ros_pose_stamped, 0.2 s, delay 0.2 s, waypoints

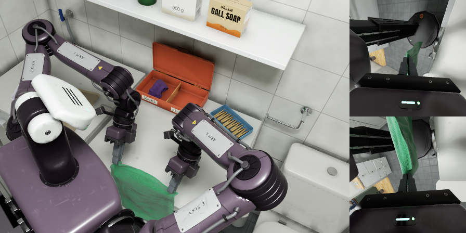R 325 -72 222, -47 -7 -88, 87 12 -47, 2. L 255 124 221, -45 -26 -85, 81 27 -52, 3. Base. Camera -32 -420 1118, 47 47 -75, 75 -66 5
right_pose: {position: {x: 0.3253, y: -0.0716, z: 0.2222}, orientation: {x: -0.639, y: -0.730, z: 0.185, w: 0.158}}
right_gripper: {position: 0.0025}
left_pose: {position: {x: 0.2555, y: 0.1243, z: 0.2208}, orientation: {x: -0.552, y: -0.788, z: 0.247, w: 0.115}}
left_gripper: {position: 0.0033}
base: {forward: 0.0000, left: 0.0000, turn_left: 0.000}

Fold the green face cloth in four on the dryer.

right_pose: {position: {x: 0.3278, y: -0.0729, z: 0.2213}, orientation: {x: -0.638, y: -0.731, z: 0.188, w: 0.154}}
right_gripper: {position: 0.0000}
left_pose: {position: {x: 0.2543, y: 0.1256, z: 0.2204}, orientation: {x: -0.551, y: -0.787, z: 0.248, w: 0.125}}
left_gripper: {position: 0.0002}
base: {forward: -0.0003, left: -0.0001, turn_left: -0.001}
